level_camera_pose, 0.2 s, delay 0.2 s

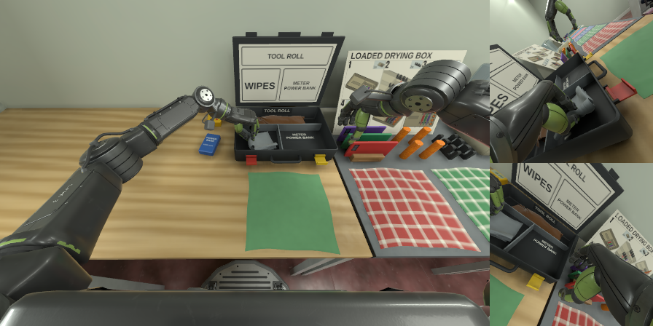R 301 345 389, 0 100 3, 1 -3 100, 60, tips 15 9 124, 21 84 125, 4 84 125, -13 85 122, -28 87 109. L 27 457 477, 30 95 1, -95 30 -5, 0, tips 16 -32 123, 21 -47 125, 4 -45 125, -13 -47 122, -27 -48 110. Base. Head 0 52. Camera 504, 0 79 61, 100 0 0
R575586347500600503501497600060t500500500i500500500m500500500r500500500l500500500 L507614369530595501405530495000t500500500i500500500m500500500r500500500l500500500 B500500500 E500500

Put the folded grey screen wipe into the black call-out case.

Rt500499500m500499500 L506615369527596501404527495008t500499501i500488500m500483501r500487500l499487500
